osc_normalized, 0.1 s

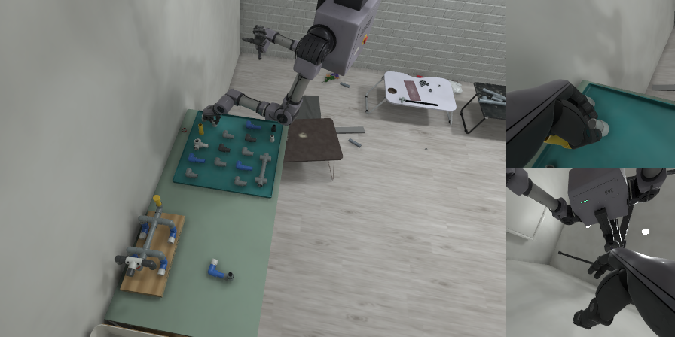R 462 -22 411, 37 80 47, -74 -5 67, 73, tips 15 3 124, 25 91 125, 5 91 125, -11 40 66, -27 38 59. L 498 294 49, 0 1 -100, -99 15 0, 16, tips 14 -25 125, 21 -57 126, 5 -55 126, -11 -40 66, -27 -38 60. Base. Camera -321 1304 1428, 28 -50 -82, -86 -52 3

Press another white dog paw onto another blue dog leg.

[0.000, 0.000, 0.000, 0.000, 0.000, 0.000, -0.52, 0.000, 0.000, 0.000, 0.000, 0.000, 0.000, 0.000, 0.000, 0.000, 0.000, 0.000, 0.000, 0.000, 0.000, 0.000, -0.002, 0.000, 0.088, 0.000, 0.000, 0.000, 1.00, 0.006, -0.053, -0.019, -0.006, 0.020, -0.008, 0.000, 0.019, -0.010, 0.001, -0.006, -0.012, 0.002, 0.000, -0.013, 0.000, 0.000, 0.000]
